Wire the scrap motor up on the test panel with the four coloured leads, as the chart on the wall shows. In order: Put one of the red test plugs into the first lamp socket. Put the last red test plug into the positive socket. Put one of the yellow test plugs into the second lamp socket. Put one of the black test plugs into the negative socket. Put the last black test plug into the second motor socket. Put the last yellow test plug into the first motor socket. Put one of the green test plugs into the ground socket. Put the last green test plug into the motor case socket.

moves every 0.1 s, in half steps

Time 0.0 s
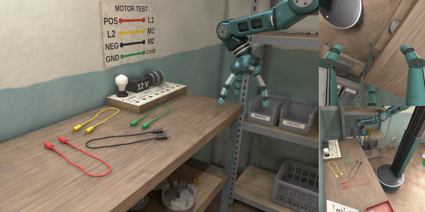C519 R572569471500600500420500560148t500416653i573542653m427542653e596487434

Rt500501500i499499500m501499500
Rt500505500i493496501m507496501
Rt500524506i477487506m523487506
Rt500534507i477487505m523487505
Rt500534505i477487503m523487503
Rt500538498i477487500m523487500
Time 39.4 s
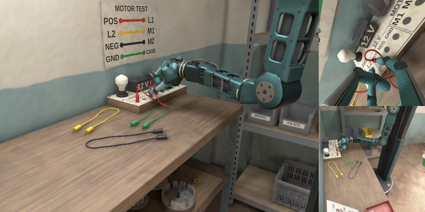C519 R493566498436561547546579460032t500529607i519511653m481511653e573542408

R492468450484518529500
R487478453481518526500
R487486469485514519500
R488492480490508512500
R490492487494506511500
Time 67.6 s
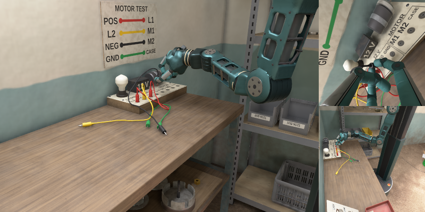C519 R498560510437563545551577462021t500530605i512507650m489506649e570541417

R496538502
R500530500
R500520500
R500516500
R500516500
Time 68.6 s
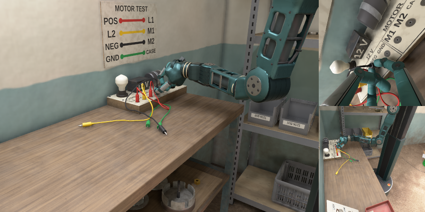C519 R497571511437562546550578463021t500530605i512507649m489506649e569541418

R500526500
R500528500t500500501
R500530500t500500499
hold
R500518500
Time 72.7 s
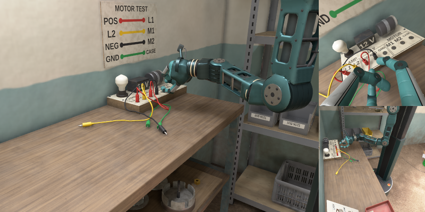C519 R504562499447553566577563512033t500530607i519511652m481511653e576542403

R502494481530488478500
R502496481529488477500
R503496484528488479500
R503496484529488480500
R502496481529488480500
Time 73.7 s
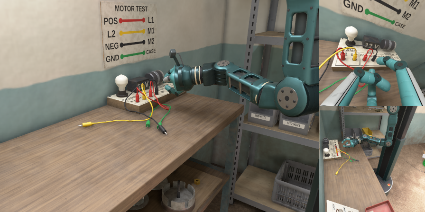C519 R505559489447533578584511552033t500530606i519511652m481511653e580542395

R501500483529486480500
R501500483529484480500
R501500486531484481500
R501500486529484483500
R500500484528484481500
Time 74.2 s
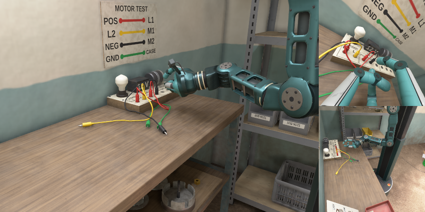C519 R505559485441521578575481563033t500530607i519511652m481511653e581541392

R500498484528484481500
R501500486529484483500
R503500484529482483500
R501500483529482483500
R501500486529482483500
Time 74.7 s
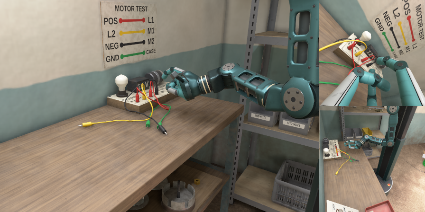C519 R505558481431511572559452564033t500530606i519511652m481511653e581541390

R500500487528482484500
R499500486528480484500
R500502484527480483500
R501502486527480483500
R500500487528480484500
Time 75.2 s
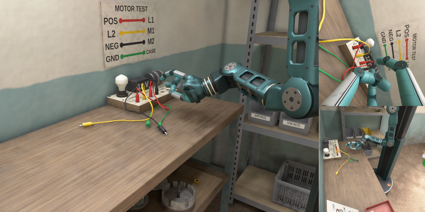C519 R505558476420505560539428557033t500530606i519511652m481511653e581541390

R500500487528478484500
R499502486527476486500
R499502486527476486500
R500500487526476487500
R500500487526476487500
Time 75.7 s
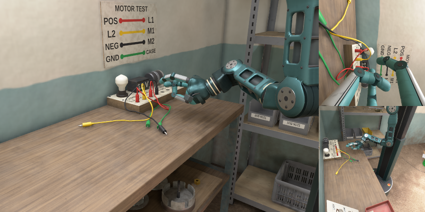C519 R504558472409503542517411542033t500530606i519511652m481511653e579541392

R499502489526476487500
R499502489526476487500
R499500489526474487500
R499500486523472488500
R499502486523472488500
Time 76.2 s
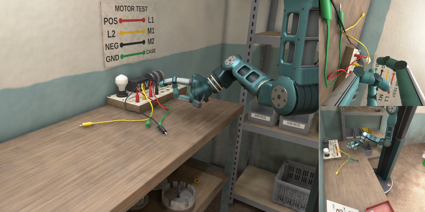C519 R504559468402506521499403522033t500530607i519511652m481511653e577542396

R499502489524472489500
R499502489523472490500
R499502489522470489500
R497502487522470489500
R496502489523470490500
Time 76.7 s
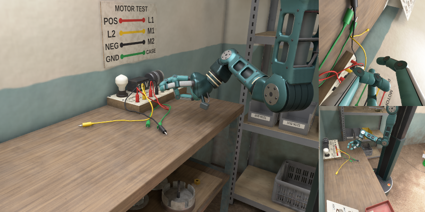C519 R504560464401514496486401499033t500530606i519511652m481511653e576542403

R497502487520470491500
R497502487520468491500
R497502487520468491500
R496502489520470491500
R496502489519468492500
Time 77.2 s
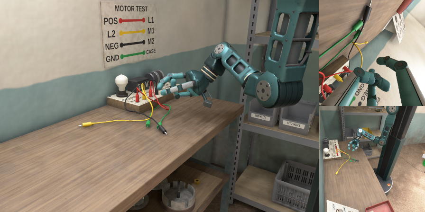C519 R503561460407525472482405475033t500530606i519511652m481511653e573542410

R497502487519468492500
R497502487519468492500
R496504486518468491500
R494504488518466491500
R494504488518466491500
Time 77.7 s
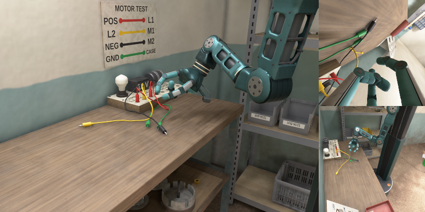C519 R502562456422538451486412454033t500530607i519511652m481511653e570541417

R494504488518466491500
R494502488518468491500
R496502486516466493500
R496504486515466491500
R496506486515466491500
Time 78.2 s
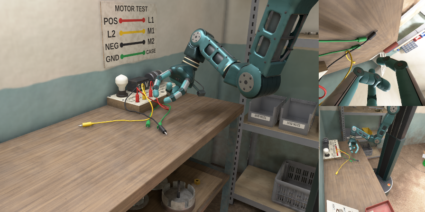C519 R502563452443552436496421438033t500530606i519511652m481511653e565540423

R494506488515466491500
R494506488513466490500
R493506487513466490500
R493506487513466490500
R494506485513466490500
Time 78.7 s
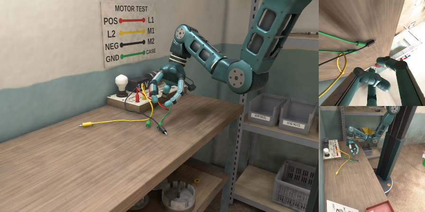C519 R501566448470565430511430430033t500530606i519511652m481511653e558538427

R496508486513466490500
R494508488513464490500
R494510488512464489500
R493510487510466490500
R494512485509466489500
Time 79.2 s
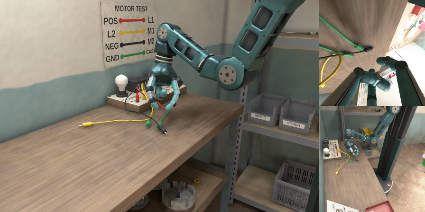C519 R500568445500574433528435429033t500530606i519511652m481511653e551535428

R493512487510464488500
R496514486510464488500
R494514488509468489500
R496508492503480493500
hold
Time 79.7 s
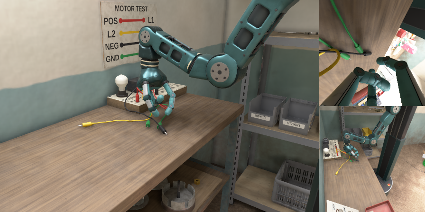C519 R500572442525577442541437434033t500530607i519511652m481511653e544533427

hold
R498510496504486495500
R496520492505472491500
R495524491505474491500
R496524492505484494500
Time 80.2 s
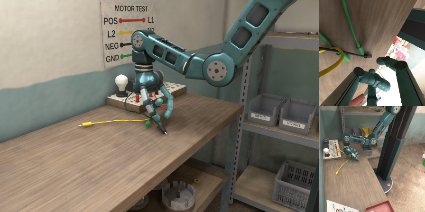C519 R500575441538577448548436440033t500530606i519511652m481511653e541532426

R500516497503492497500
R501506498
hold
R500500500
R500500500502500501500
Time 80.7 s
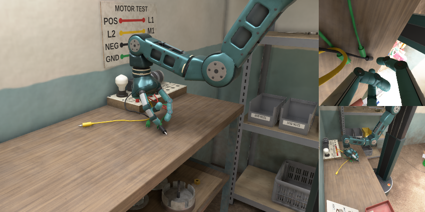C519 R500577440541577451549436441033t500530606i519511652m481511653e541532425

R502502501508506506500
R503504500514512509500
R504506501517516511500
R504506501518516512500
R506506502518516512500
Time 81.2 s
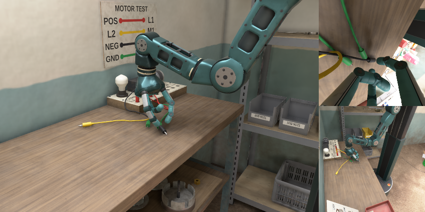C519 R500578441529585457547448429032t500530607i519511652m481511653e547536421

R504508501516514513500
R503516500509510508500
R500522500
R500520500
R500514500
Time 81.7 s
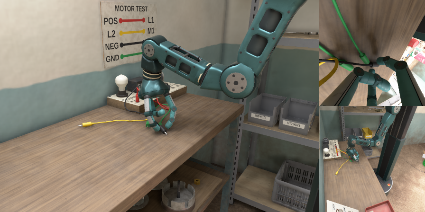C519 R500582441521590462544456422033t500530606i519511652m481511653e552538418

R500508500
hold
hold
hold
Ri487492497m514492496
Ri481489490m519489489
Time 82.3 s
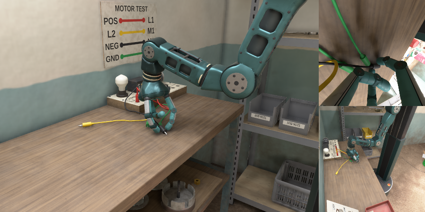C519 R500583441521590461544456422029t500530606i517510652m483510652e552538418

Ri481489489m519489489
Ri481489487m519489487
hold
hold
hold
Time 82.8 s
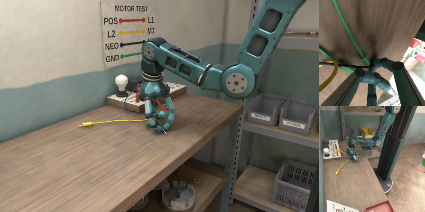C519 R500583441521590461544456422022t500529607i512507650m488507650e552538418

Rt500500499
Rt500500498
hold
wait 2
R500480500502500501500
R502458504503500503500
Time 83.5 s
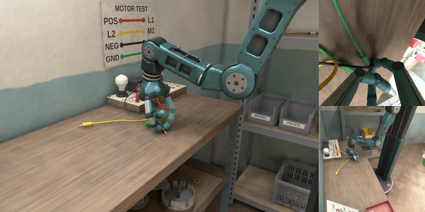C519 R500582441521590462544456422022t500530604i512507650m488507650e552538418

R504436511509506508500
R507424516516514513500
R510430519520518516500
R512444520525520517500
R511456522525520517500
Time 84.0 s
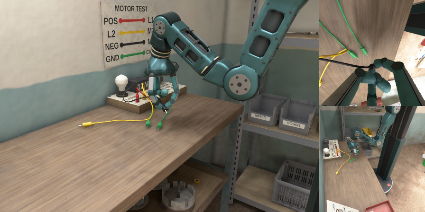C519 R502565446506597475538475411022t500529605i512507650m488507650e554539416

R508462522527518517500
R508464522527516517500
R511466522527514517500
R511470524529514518500
R510472526530512517500
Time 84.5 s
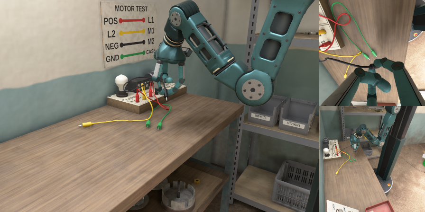C519 R504556452489599498527501404022t500530604i512507650m488507650e561541412

R511474527530512517500
R511474527532512518500
R512474530532510518500
R513474531532508518500
R514476534530508520500
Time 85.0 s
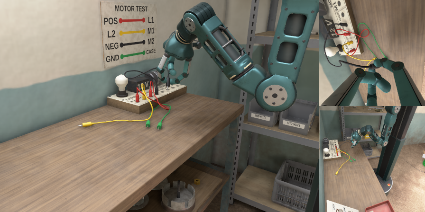C519 R506549461474593527515532406022t500529605i512507650m488507650e572542406

R514478537530508520500
R514478543532506518500
R515478545532506518500
R516480547535504518500
R518482551536502516500
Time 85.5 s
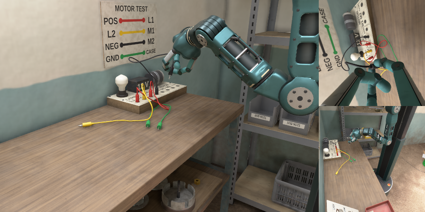C519 R510542474461573556500561421022t500530604i512507650m488507650e584542400

R518482554536500513500
R517484555534498512500
R516486557532494508500
R516490557530492504500
R516492557530492501500
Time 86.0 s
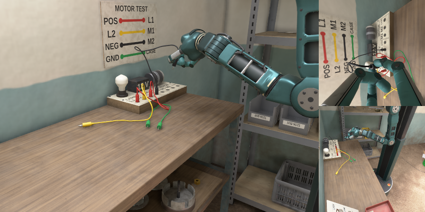C519 R515537489453550573496582442022t500529605i512507650m488507650e587541393

R516494557528490497500
R516498559525486492500
R515498561522484489500
R515500561517484488500
R515506561513482484500
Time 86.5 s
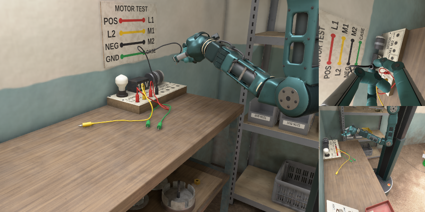C519 R519537505446537576509592461022t500530604i512507650m488507650e579542396

R514512563505478481500
R512520564499476479500
R511528563493476477500
R509534556487476474500
R504542549480480474500
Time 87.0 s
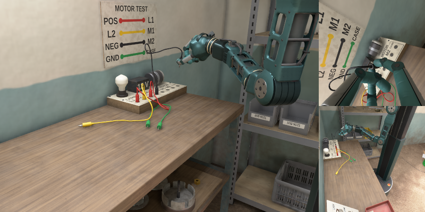C519 R522543521440550562535586464022t500529605i512507650m488507650e573542415

R502550542478484477500
R497552529481488482500
R495546516486494489500
R495526506
hold
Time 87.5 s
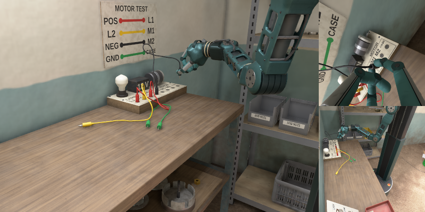C519 R521556528443566548549575456022t500530604i512507650m488507650e572539427

hold
R500498500
R499500502
R492500509502500501500
R486502517503500503500
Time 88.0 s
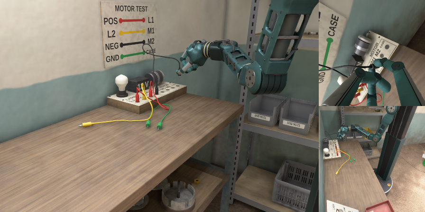C519 R521555529443566549549575456022t500529605i512507650m488507650e572539428

R479506526503500503500
R475512531
R479524529
R486536520
R492540509
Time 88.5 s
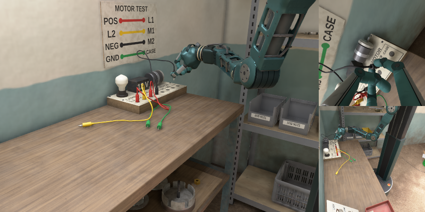C519 R516561536442565550548576457022t500530604i512507650m488507650e570537434

R496538502
R497528500
R500520500
R500516500
R500516500
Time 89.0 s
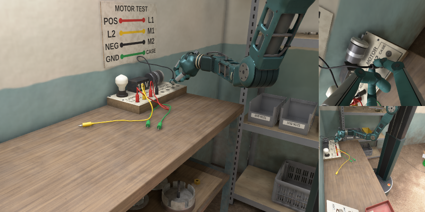C519 R515567536442565550548576457022t500529605i512507650m488507650e569537435

R500516500
R500518500
R500522500
R500524500
R500524500
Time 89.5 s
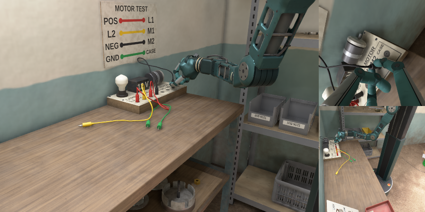C519 R515571536442564550548577458022t500530604i512507650m488507650e569536436

R500528497
R500530497t500500502
R498526499
Rt500499500
R500520500t500500499
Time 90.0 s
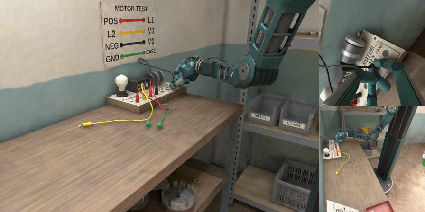C519 R515572536442563551548577458021t500529606i512507649m488507649e569536436

R500514500
R500506500
R500500500
R500496500
R500496500
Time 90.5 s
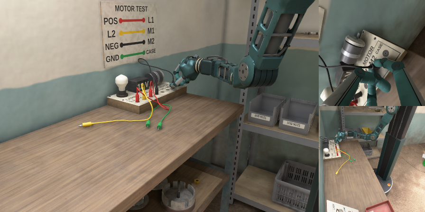C519 R515572536442565550548576457022t500530605i512507650m488507650e569536436

hold
hold
Rt500500501i499499497m502499497
Rt500499500i509505498m491505498
Rt500500499i509505498m491505498
Ri509505498m491505498
